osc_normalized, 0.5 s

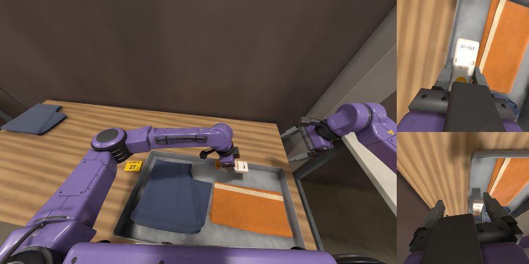R 439 -353 206, 16 34 -93, -98 -1 -17, 94. L 406 -139 107, -3 -37 -93, -100 8 0, 50. Base. Camera 128 2 645, 66 2 -75, 3 -100 0

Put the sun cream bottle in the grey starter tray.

[0.000, 0.000, 0.000, 0.000, 0.000, 0.000, -1.00, -0.043, -0.183, -0.183, -0.005, -0.004, -0.050, 0.04, 0.000, 0.000, 0.000]
